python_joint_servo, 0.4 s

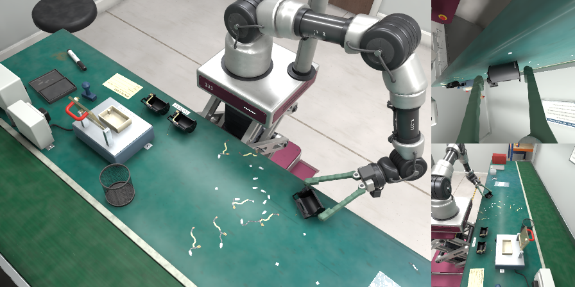R joints -88 68 -3 88 -48 79 158, 257 413 33, 71 -56 -42, 61 79 -3, 96. Torso joints 169. Camera 883 546 982, -49 -38 -78, -64 77 2
arm.servo_j([-1.536, 1.195, -0.049, 1.529, -0.832, 1.374, 2.753])
arm.gripper.move(0.096)
torso.move(0.169)

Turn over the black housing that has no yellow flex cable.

arm.servo_j([-1.304, 0.886, 0.081, 1.822, -0.821, 0.934, 2.623])
